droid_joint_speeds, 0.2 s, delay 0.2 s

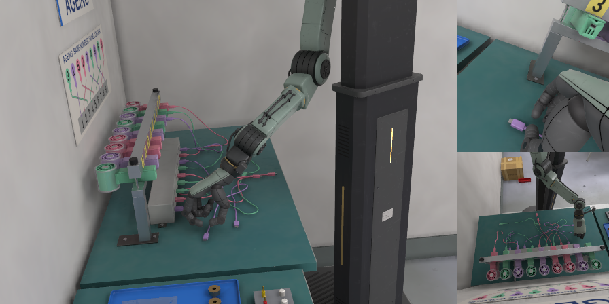R joints -109 11 64 -34 -48 82, -41 556 22, -20 17 -96, 65 76 0, 4, tips 22 40 129, 24 73 131, 8 52 89, -13 48 80. Torso joints 841. Base. Camera -1086 1090 713, 80 -47 -38, -53 -84 -7

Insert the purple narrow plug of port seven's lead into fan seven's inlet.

[0.00, 0.09, -0.33, -0.13, 0.20, 0.20, 0.96, 0.000, 0.000, 0.000, 0.000, 0.000, 0.000, 0.000, 0.000, 0.000, 0.000, 0.000, 0.000, 0.000, 0.000, 0.000, 0.00]
